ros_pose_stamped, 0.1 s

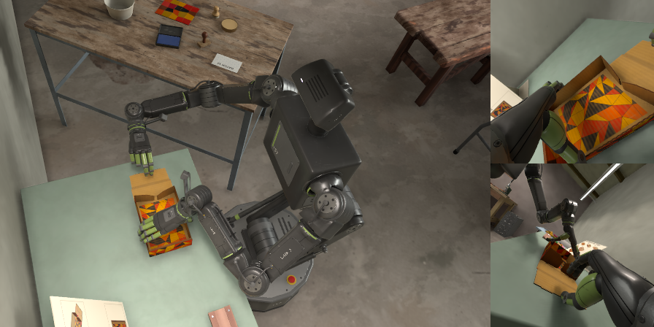R 489 -206 32, 4 68 -74, 4 73 68, 36, tips 15 20 125, 24 70 126, 6 71 126, -10 40 66, -22 39 60. L 476 27 32, -4 0 -100, -100 2 4, 96, tips 15 37 106, 21 -130 107, 4 -130 108, -13 -131 105, -31 -125 84. Base. Camera 601 602 1371, -29 -47 -83, -94 32 15
right_pose: {position: {x: 0.4890, y: -0.2061, z: 0.0325}, orientation: {x: 0.026, y: 0.931, z: 0.364, w: 0.009}}
right_gripper: {position: 0.0358}
right_thumb: {thumb_x: 0.0151, thumb_y: 0.0196, thumb_z: 0.1250}
right_index: {index_x: 0.0237, index_y: 0.0702, index_z: 0.1255}
right_middle: {middle_x: 0.0061, middle_y: 0.0706, middle_z: 0.1255}
right_ring: {ring_x: -0.0100, ring_y: 0.0403, ring_z: 0.0659}
right_little: {little_x: -0.0217, little_y: 0.0392, little_z: 0.0599}
left_pose: {position: {x: 0.4765, y: 0.0266, z: 0.0324}, orientation: {x: 0.699, y: -0.715, z: -0.015, w: 0.014}}
left_gripper: {position: 0.0960}
left_thumb: {thumb_x: 0.0146, thumb_y: 0.0368, thumb_z: 0.1055}
left_index: {index_x: 0.0208, index_y: -0.1298, index_z: 0.1067}
left_middle: {middle_x: 0.0041, middle_y: -0.1303, middle_z: 0.1080}
left_ring: {ring_x: -0.0129, ring_y: -0.1313, ring_z: 0.1047}
left_little: {little_x: -0.0308, little_y: -0.1247, little_z: 0.0839}
base: {forward: 0.0000, left: 0.0000, turn_left: 0.000}

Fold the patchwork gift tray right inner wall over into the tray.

right_pose: {position: {x: 0.4893, y: -0.2028, z: 0.0336}, orientation: {x: 0.026, y: 0.929, z: 0.368, w: 0.008}}
right_gripper: {position: 0.0218}
right_thumb: {thumb_x: 0.0151, thumb_y: 0.0256, thumb_z: 0.1240}
right_index: {index_x: 0.0239, index_y: 0.0707, index_z: 0.1258}
right_middle: {middle_x: 0.0061, middle_y: 0.0703, middle_z: 0.1260}
right_ring: {ring_x: -0.0100, ring_y: 0.0404, ring_z: 0.0660}
right_little: {little_x: -0.0215, little_y: 0.0392, little_z: 0.0600}
left_pose: {position: {x: 0.4762, y: 0.0281, z: 0.0213}, orientation: {x: 0.699, y: -0.715, z: -0.012, w: 0.005}}
left_thumb: {thumb_x: 0.0158, thumb_y: 0.0298, thumb_z: 0.1107}
left_index: {index_x: 0.0217, index_y: -0.1238, index_z: 0.1117}
left_middle: {middle_x: 0.0041, middle_y: -0.1299, middle_z: 0.1085}
left_ring: {ring_x: -0.0128, ring_y: -0.1313, ring_z: 0.1048}
left_little: {little_x: -0.0310, little_y: -0.1247, little_z: 0.0836}
base: {forward: 0.0000, left: 0.0001, turn_left: 0.000}
